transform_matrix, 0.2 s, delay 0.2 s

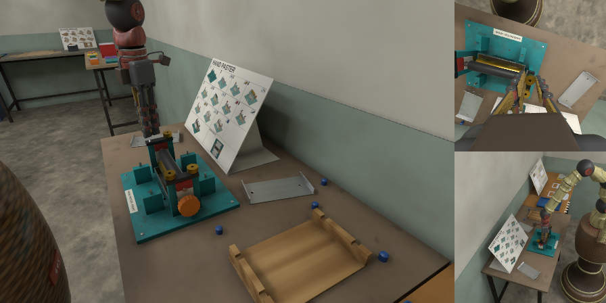R 409 300 157, 0 0 -100, -39 92 0, 23. Base. Camera 388 -384 433, 30 82 -49, 93 -36 -3
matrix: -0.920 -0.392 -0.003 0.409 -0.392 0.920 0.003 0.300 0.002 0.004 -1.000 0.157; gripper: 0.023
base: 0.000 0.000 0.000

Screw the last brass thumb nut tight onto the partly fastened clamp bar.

matrix: -0.920 -0.392 0.004 0.408 -0.392 0.920 0.003 0.299 -0.004 0.001 -1.000 0.145; gripper: 0.014
